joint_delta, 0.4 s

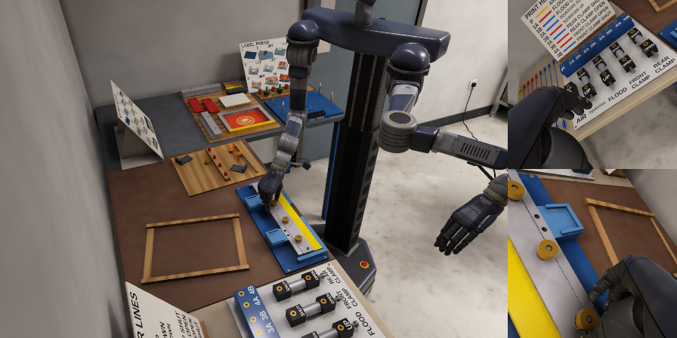R joints -16 3 -14 95 -16 -64 27, 441 -40 54, -1 0 -100, 99 11 -1, 22, tips 12 19 124, 15 69 125, 7 44 74, -10 40 66, -21 39 60. L joints 26 87 90 72 -54 -107 -115, 402 559 274, 0 0 -100, -92 38 0, 96, tips 15 12 123, 21 -106 124, 4 -106 125, -13 -107 122, -28 -104 102. Torso joints 734. Base. Camera 1257 632 1014, -58 -55 -60, -68 73 -1

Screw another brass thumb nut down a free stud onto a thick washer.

R507447508548496510485495t503505500i500500500m500500500r500500499l500500500 L498500500504500499499500 B500500500
